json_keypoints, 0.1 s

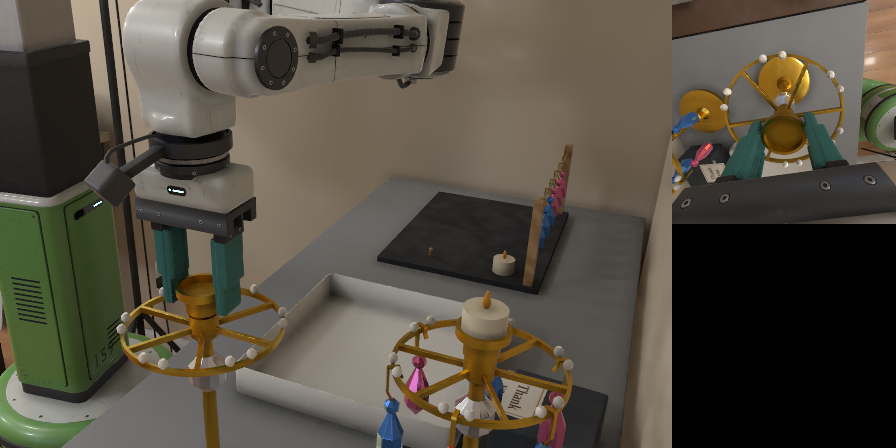R 492 -517 1063, 0 0 -100, -99 14 0, 46. Base. Camera 759 -1019 1367, -24 89 -39, 96 27 1
{"arm": {"points": [492.0, -517.3, 1182.9, 525.0, -521.9, 1063.0, 459.5, -512.9, 1062.8]}, "base": [0.0, 0.0, 0.000]}

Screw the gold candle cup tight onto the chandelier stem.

{"arm": {"points": [492.2, -517.4, 1181.6, 532.6, -523.1, 1061.6, 452.2, -511.9, 1061.5]}}
